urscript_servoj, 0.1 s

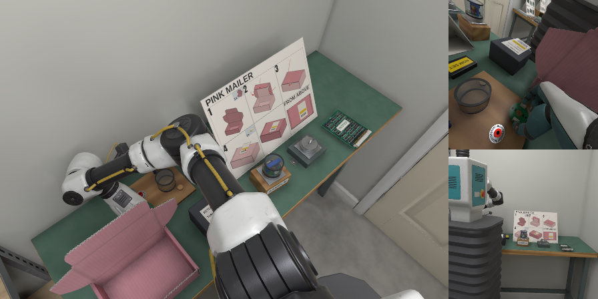R joints -20 66 77 92 -97 -128, 139 -560 858, -17 -9 -98, -44 90 -1, 25, tips 15 19 124, 15 75 125, 7 44 72, -10 40 64, -21 39 57. Torso joints 450. Base. Camera 93 -141 1738, -25 -48 -84, -90 44 1
servoj([-0.3415, 1.1510, 1.3519, 1.6093, -1.6933, -2.2415])
rq_move(187)
set_thumb([0.015, 0.019, 0.124])
set_index([0.015, 0.075, 0.125])
set_middle([0.007, 0.044, 0.072])
set_ring([-0.010, 0.040, 0.064])
set_little([-0.021, 0.039, 0.057])
set_torso([0.450])
set_base([0.000, 0.000, 0.0000])

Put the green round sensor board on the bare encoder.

servoj([-0.3584, 1.1739, 1.3676, 1.6353, -1.6801, -2.2280])
rq_move(227)
set_thumb([0.016, 0.031, 0.122])
set_index([0.016, 0.064, 0.123])
set_middle([0.007, 0.044, 0.069])
set_ring([-0.010, 0.040, 0.061])
set_little([-0.020, 0.040, 0.055])
